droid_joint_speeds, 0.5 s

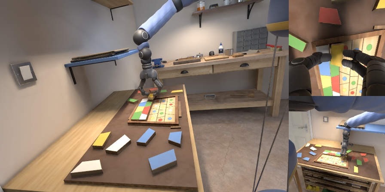R joints 83 67 -111 106 -63 -11 -30, 617 -503 67, 0 0 -100, -92 40 0, 28, tips 0 -26 159, 15 24 160, -15 24 160. Torso joints 904. Base. Camera 718 419 388, -6 -94 -32, -98 11 -16

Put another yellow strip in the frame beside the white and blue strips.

[0.04, -0.03, -0.06, -0.03, 0.03, 0.02, -0.16, 0.92, 0.000, 0.000, 0.000, 0.000, 0.000, 0.000, 0.000, 0.000, 0.000, 0.001, 0.000, 0.000, 0.000]
